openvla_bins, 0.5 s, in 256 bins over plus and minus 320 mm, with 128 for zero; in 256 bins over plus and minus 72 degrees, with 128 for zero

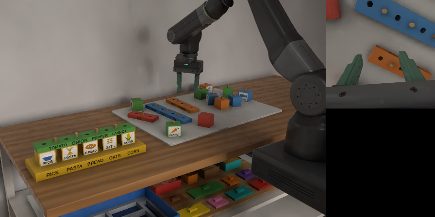R 100 -79 1516, -1 95 32, -92 -14 36, 60. Base. Camera 541, 1 -94 -33

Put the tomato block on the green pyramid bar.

164 117 169 128 113 122 139 128 128 128
